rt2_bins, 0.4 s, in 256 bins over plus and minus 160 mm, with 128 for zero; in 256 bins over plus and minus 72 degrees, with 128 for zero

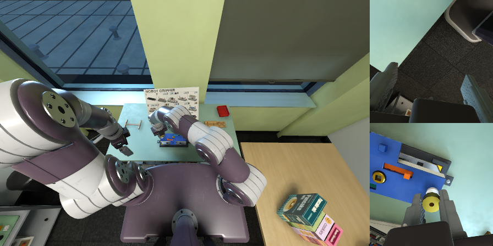R 409 169 117, 0 0 -100, -50 87 0, 24. L 243 287 348, 0 0 -100, -87 -49 0, 94. Base. Head 0 58. Camera 11 2 915, 53 0 -85, 0 -100 0

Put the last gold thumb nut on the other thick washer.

0 129 128 123 129 128 128 255 128 128 128 128 128 128 0 128 128 128 128 128
